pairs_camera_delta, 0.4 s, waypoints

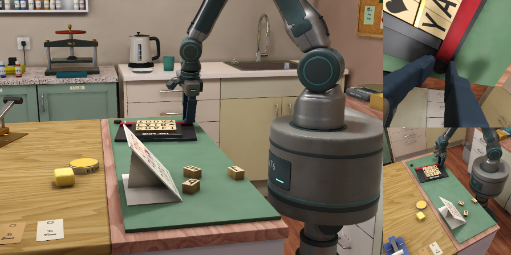R -14 -37 1707, -5 90 43, -22 -43 87, 24. Base. Camera 429, 0 -97 -24

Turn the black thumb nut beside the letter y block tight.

position x=-1 y=+0 z=+0 rotation rx=+0.0 ry=+0.1 rz=+0.0 grip=+10 | base forward=+0 left=+0 turn_left=+0.0
